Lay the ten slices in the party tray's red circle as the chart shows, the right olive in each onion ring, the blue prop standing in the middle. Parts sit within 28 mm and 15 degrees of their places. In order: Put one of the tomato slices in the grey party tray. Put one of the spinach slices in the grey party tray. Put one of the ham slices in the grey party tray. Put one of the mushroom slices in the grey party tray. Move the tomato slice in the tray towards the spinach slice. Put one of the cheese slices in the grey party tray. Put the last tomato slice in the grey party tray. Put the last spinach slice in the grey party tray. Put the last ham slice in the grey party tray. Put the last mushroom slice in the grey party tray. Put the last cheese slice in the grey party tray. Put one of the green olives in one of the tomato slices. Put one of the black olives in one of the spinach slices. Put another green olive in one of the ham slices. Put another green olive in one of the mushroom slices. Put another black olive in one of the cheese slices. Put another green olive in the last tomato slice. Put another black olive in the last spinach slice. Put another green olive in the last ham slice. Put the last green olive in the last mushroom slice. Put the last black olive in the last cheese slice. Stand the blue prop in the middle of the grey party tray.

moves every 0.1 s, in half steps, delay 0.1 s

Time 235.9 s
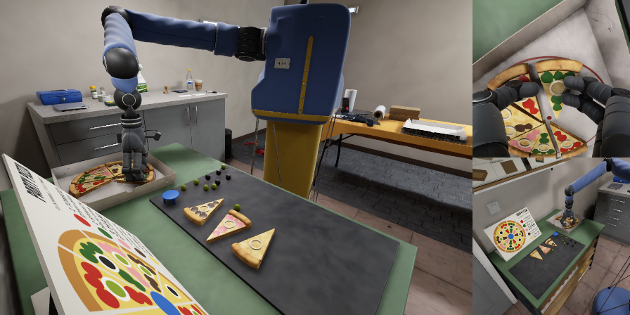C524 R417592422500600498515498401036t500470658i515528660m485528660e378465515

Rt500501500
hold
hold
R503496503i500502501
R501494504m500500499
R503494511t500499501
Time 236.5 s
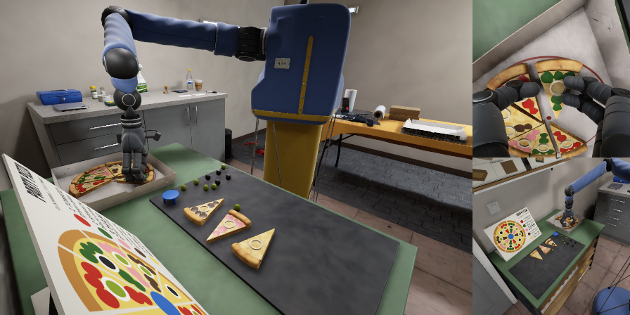C524 R417592422500600498515498401035t500471658i515528660m485528660e378465516

R501494518500500497500t500499500i500502501
R500494514503500483500
R497492506506500469500
R496492501506500460500
R497496500505500462500i500500501e497514514
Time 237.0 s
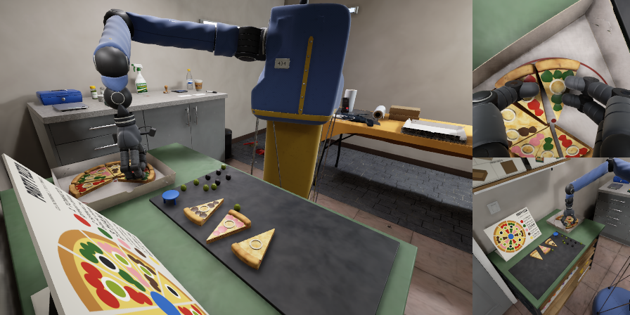C524 R417591424515599500515498401037t500470659i515530661m485528659e377466521

R499496501503500475500i500499499m500500501
R503494500501500493500
R506498503498500516500
R507500501494500531500
R508500503494500540500
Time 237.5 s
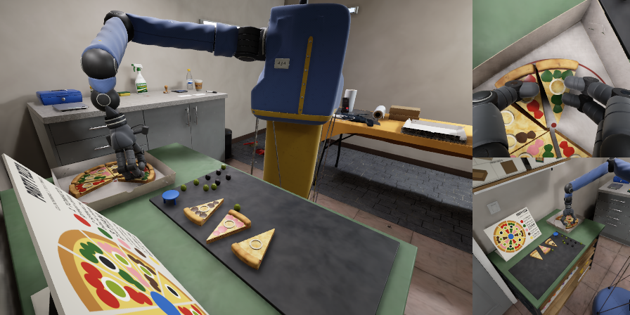C524 R417591424522598501515498401037t500470658i515529660m485528660e377467523

R508500503494500540500
R506494500497500525500
R503488500498500510500
R501484501
R503484503
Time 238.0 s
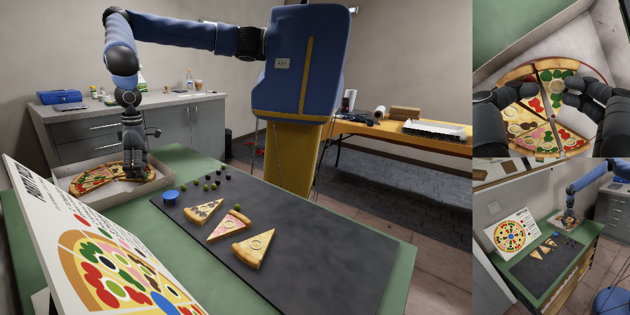C524 R417591424500600498515498401037t500470658i515529660m485528660e378465519

R503488500
R503494500
hold
hold
R503484503
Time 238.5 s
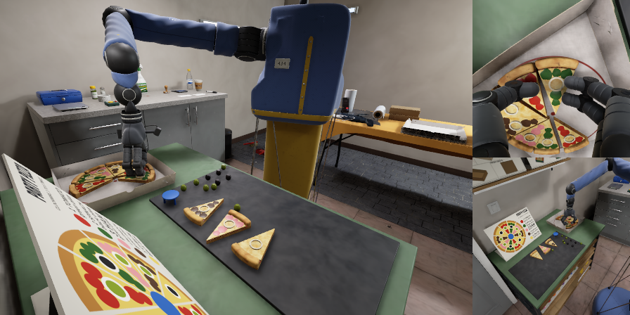C524 R417589424500600498515498401037t500470658i515529660m485528660e378464519

R506472500
R517460489e503480494
R534458478e510478470
R558464457500496500500e519480439
R580480441500490500500e526484415
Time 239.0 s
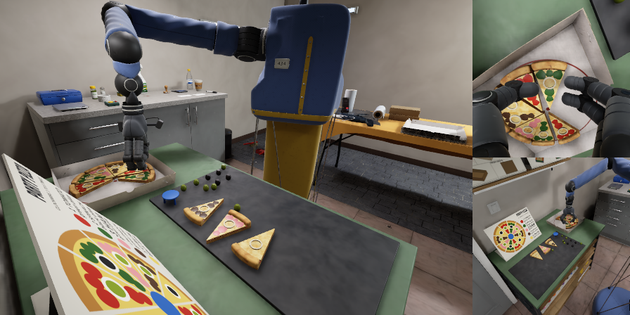C524 R422581421500600497515497401036t500470658i515529660m485528660e379460517

R591490433500484500500e532486404
R593494432500480500500e536490403
R591494433500478500500e539492406
R591496433500478500500e545496403
R591496433500478500500e546500407
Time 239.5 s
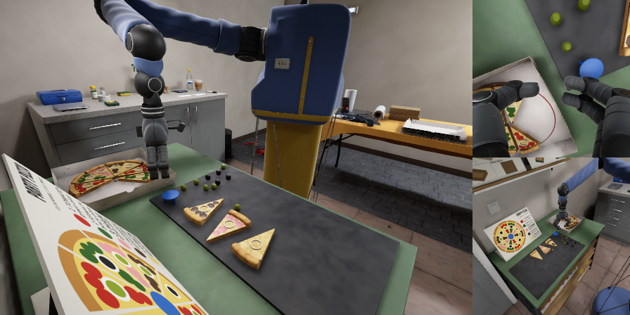C524 R445580403500600498531498405036t500470658i515529660m485528660e388456491

R593496432499476499500e550496411
R591498433499478499500
R591496433499478501500
R591496433499478501500e563498416
R593496432499478499500e566500419
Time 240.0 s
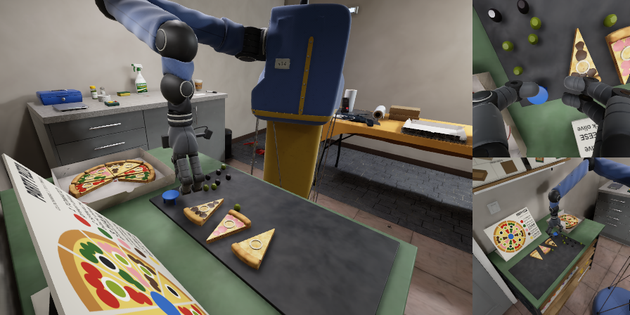C524 R468580384501600498550498414037t500470658i515529660m485528660e402454466

R591498433499478499500e569502422
R590498435499478499500
R584504440499478501500
R573508446499478501500
R556516460497482500500
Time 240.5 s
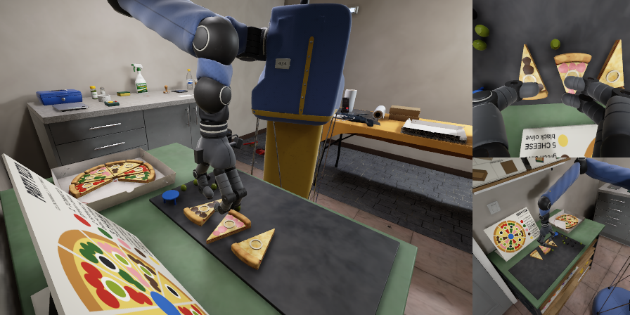C524 R490581367501600499567498425037t500470658i515529660m485528660e421454445

R536520476499486499500e531512472
R517514492e513510487
Re504504496
hold
hold
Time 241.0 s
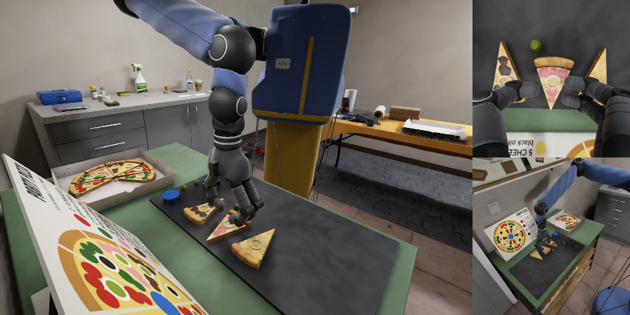C524 R497584362502600499573498431037t500470658i515529660m485528660e429456438

Rt500504500i500496500m500496500
Rt500501500i500499500m500498500
Rt500503499i500498499m500497499
Rt500499500i500500501m500499500
Rt500501499i500498499m500498499
Rt500501501i500498501m500499501
Rt500501500i500499500m500499500
Rt500501501i500499501
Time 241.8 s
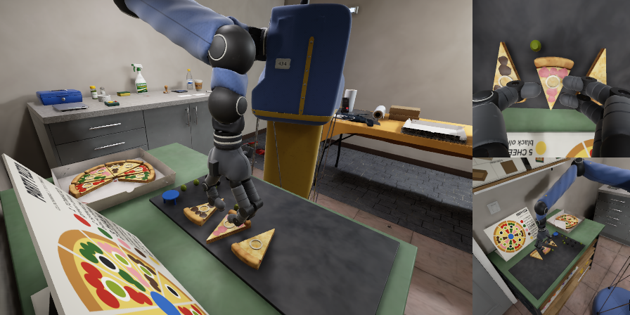C524 R497584362502600499573497431030t500473658i515526660m485525660e429455438

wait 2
R501506499
R503516497
R503522497
R503522500499498501500
R503520500
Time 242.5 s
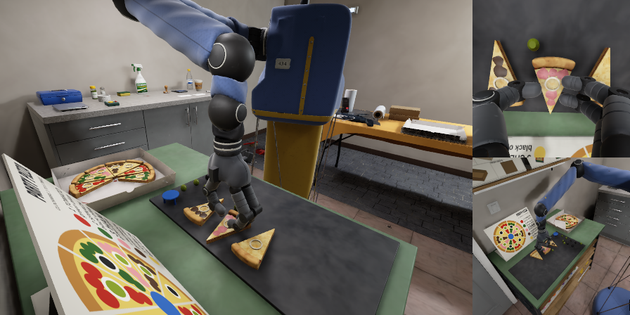C524 R497588361502600499573498431029t500473659i515525660m485524660e429458437

R503518500
hold
R503502503
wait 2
Rt500503500i500496500m500496500
Rt500510500i500495500m500495500
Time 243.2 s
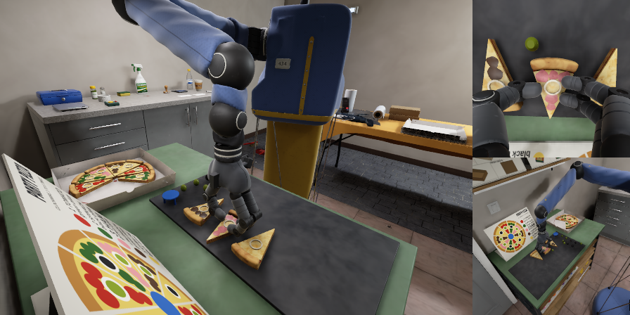C524 R497591361502600498573498432028t500474658i515525660m485524660e430460437

Rm500495500
R503500500t500503500i500495500m500495500
Rt500496501i500499500m500499500
Rt500498499i500498499m500498499
Rt500501498i500498498m500498498
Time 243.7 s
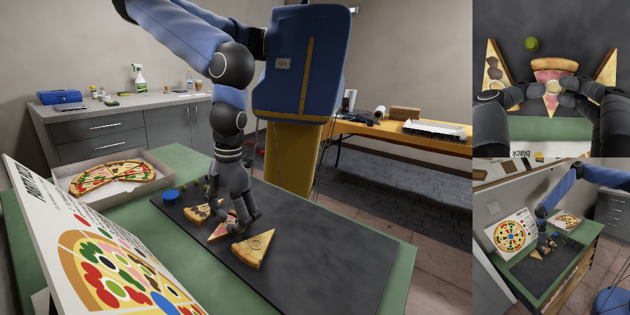C524 R497591361502600498573498432018t500480658i515520660m485520661e430460437

Rt500502499i500498499m500497499
Rt500503499i500497499m500497499
hold
hold
Rm500496499
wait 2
R501498501
R501496501
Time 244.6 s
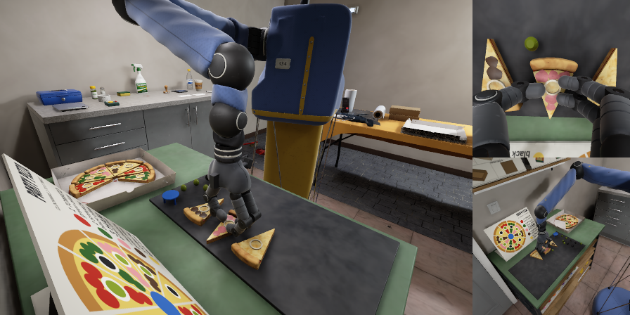C524 R497591361502600498573498432018t500479657i515520660m485519660e430460437

R503494503
R504486501
R501474501
R497456503
R489444511500502500500
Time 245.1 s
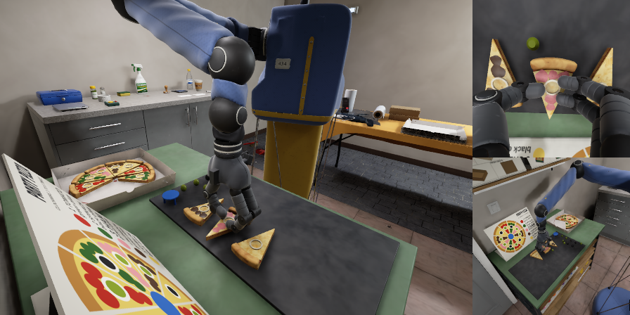C524 R496588361502600498573497432018t500479658i515519659m485519660e429459437

R464446524500508500500e470468532
R439456538500516500500e451474548
R422472546501528499500e437490559
R419486549501536499500
R417496550503538500500
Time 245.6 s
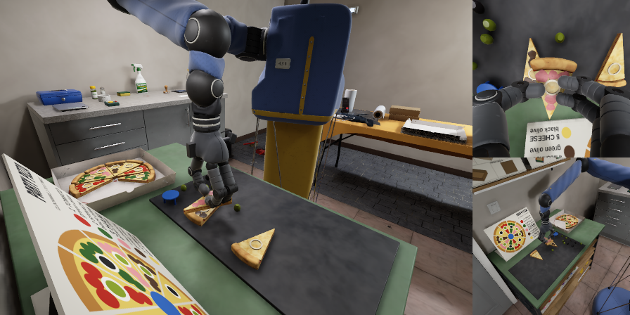C524 R482577369502600498562497421018t500479658i515519659m485519660e419452448

R419496549501538501500
R420496547500538500500e443512564
R420496550500540500500e446508567
R417498550500540500500e448510567
R416498551501540501500e451514567
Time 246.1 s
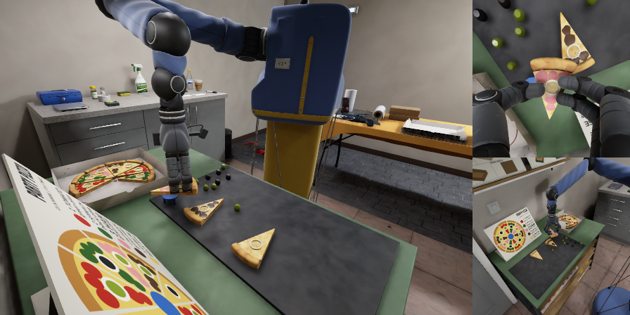C524 R460577382501600497530497405018t500479658i515519659m485519660e402454466

R417498550501538501500e453510572
R419498549500538500500e458514569
R419496549500540500500e460514570
R417496550500540500500e462516570
R417498550501538501500e465514570
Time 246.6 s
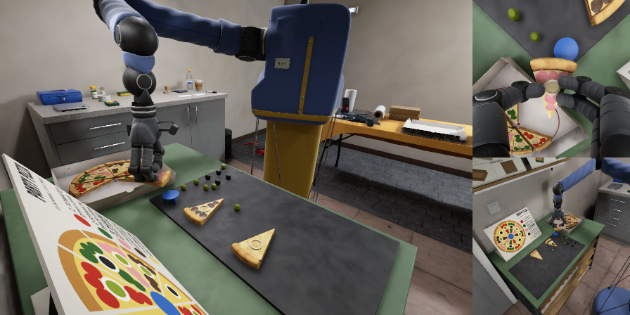C524 R438577396500600497494497400018t500479658i515519659m485519660e390456486

R420502547500538500500e468516570
R423512544500538500500e472520563
R432522542501538501500e477524553
R453530529501530501500e486526531
R474532517501522501500e491526514
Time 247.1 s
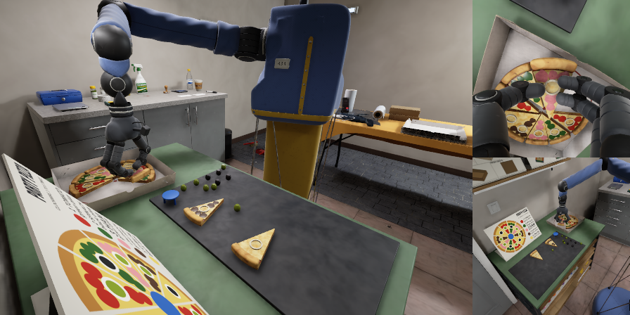C524 R417581408499600498460498408018t500479658i515519659m485519660e382461504

R493518507499512501500e496514507
R500506503
hold
hold
R504508501
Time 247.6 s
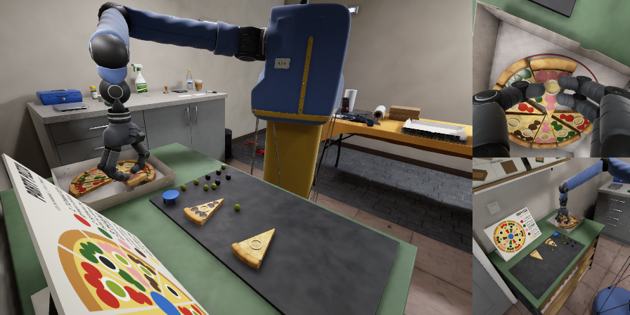C524 R415585409499600498453497412018t500479658i515519659m485519660e381463507

R504518501
R503522500
R503520500
R503520500
R504518501
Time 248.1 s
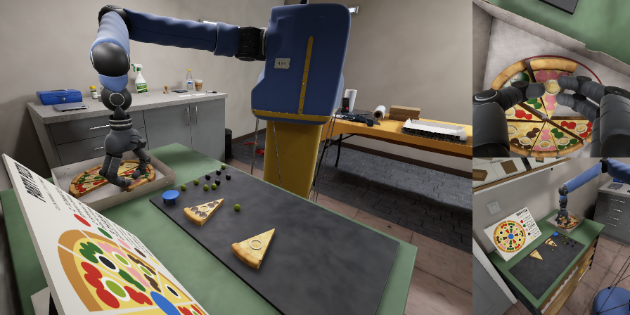C524 R415591409499600498453497412018t500479658i515519659m485519660e381466505

hold
R501500501
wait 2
Rt500503499i500498500
Rt500501500i500499500m500499500
Rt500499500i500501500m500501500
Rt500497500i500503500m500502500
Rt500496500i500504500m500504500
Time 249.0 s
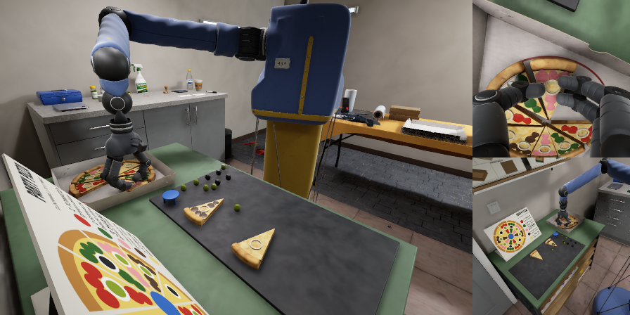C524 R415593409499600498453497412018t500479658i515519660m485519660e381467505

Rt500496500i500504500m500505500
R504498501t500496501
hold
Rt500498501m500502501
hold
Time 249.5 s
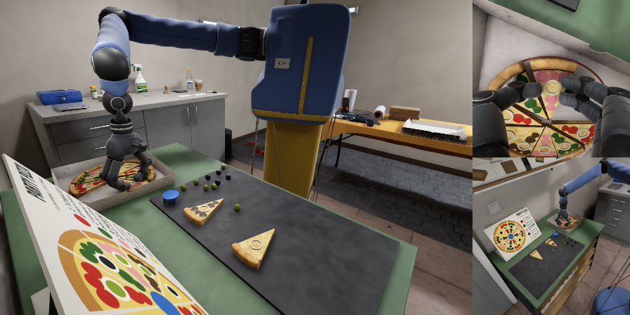C524 R415593409499600498453497412027t500474657i515524660m485524660e381467505

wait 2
R501486501
R503472500
R513454496m500501500e504480496
R527444490500498500500i500501500e509472486
R554448475501488501500e515472466
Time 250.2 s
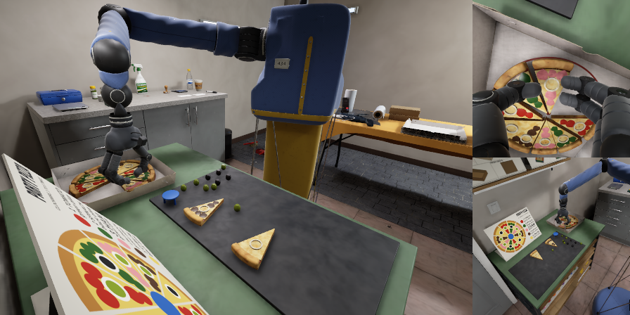C524 R417586408499600497453497412029t500473658i515524660m485525660e381465505

R580460461501476501500t500501500e525480439
R595478454501460501500e532486424
R598488452501446499500e533486425
R598494454501442499500t500500501e539492420
R598496454500442500500e542494420
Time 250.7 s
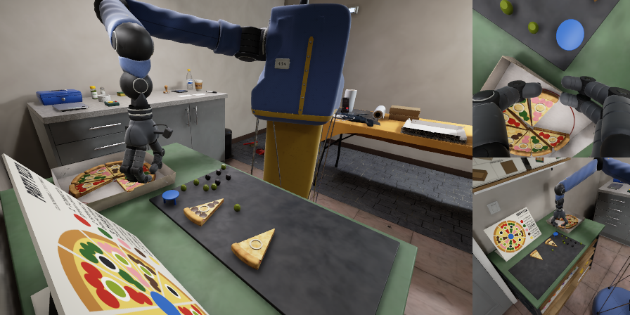C524 R438580397500600498485498401028t500474658i515525660m485525660e388458490

R598498454500440500500e543490424
R598498454500440500500e546494424
R598498454500442500500e549492427
R597498453499442499500e555490427
R590504457500442500500
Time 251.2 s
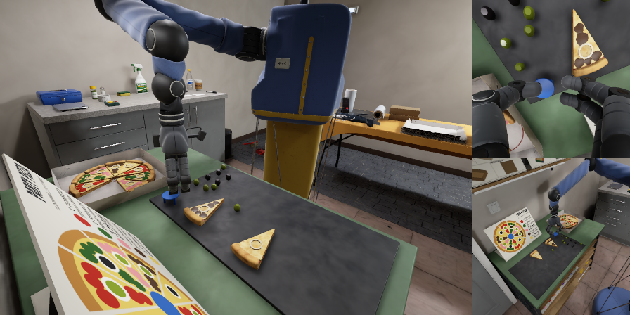C524 R463580384501600498538498408029t500474659i515525660m485525660e400455469

R580506461500444500500
R561516474499454499500
R540520483499468499500
R518514493500484500500
R509502497499494501500
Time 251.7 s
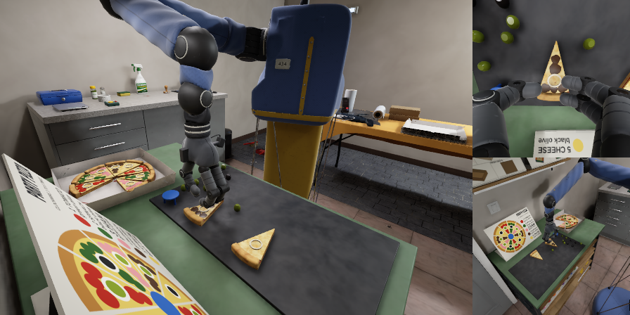C524 R479584376502600499572498431029t500474659i515525660m485525660e412455454

hold
hold
R503516500
R503534500
R503536500e503522492
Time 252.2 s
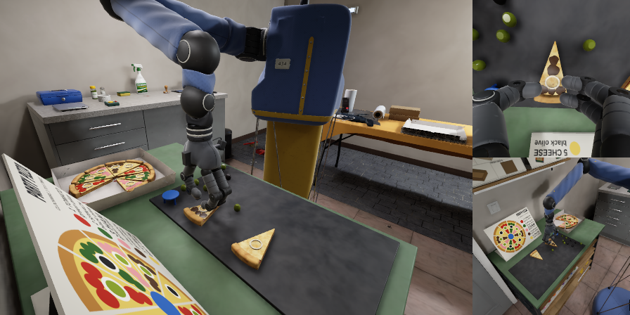C524 R479587376501600498573498431029t500474659i515525660m485525660e413456453

R503524500
R503510503
hold
R501500501
hold
